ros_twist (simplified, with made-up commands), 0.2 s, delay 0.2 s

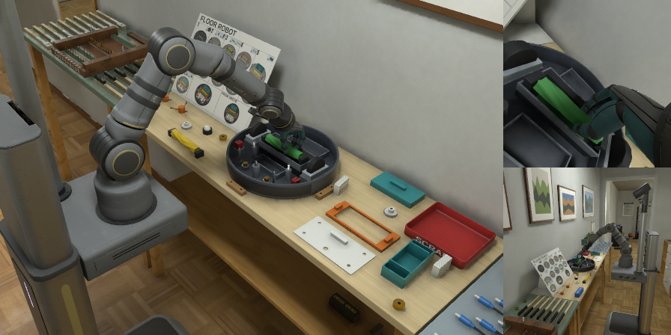R 555 -68 72, -3 3 -100, 100 1 -3, 21, tips 12 22 105, 18 54 106, 3 55 105. Base. Camera -352 -958 922, 53 61 -59, 76 -65 1

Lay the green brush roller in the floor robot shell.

twist: {linear: {x: 0.000, y: -0.002, z: -0.020}, angular: {x: 0.00, y: 0.00, z: 0.00}}
gripper: {position: 0.006}
thumb: {thumb_x: 0.000, thumb_y: 0.000, thumb_z: 0.000}
index: {index_x: 0.000, index_y: 0.000, index_z: 0.000}
middle: {middle_x: 0.000, middle_y: 0.000, middle_z: 0.000}
cmd_vel: {linear: {x: 0.000, y: 0.000}, angular: {z: 0.00}}
